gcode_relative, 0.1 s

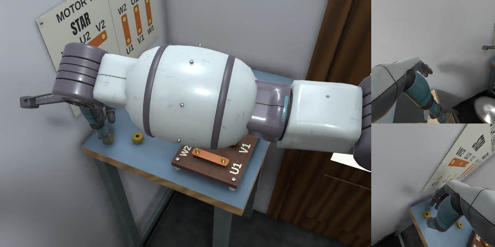R 918 -258 60, 0 0 -100, 56 -83 0, 35, tips 21 30 153, 34 85 155, 9 86 154. L 825 151 329, 0 0 -100, -100 0 0, 119, tips 21 13 152, 30 -130 154, 6 -130 154. Base. Camera 518 105 570, 33 -62 -71, -90 -43 -4

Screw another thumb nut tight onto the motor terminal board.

T1 G91 G1 X1.7 Y0.8 Z-5.5 A0.0 B0.0 C0.0 S35.0
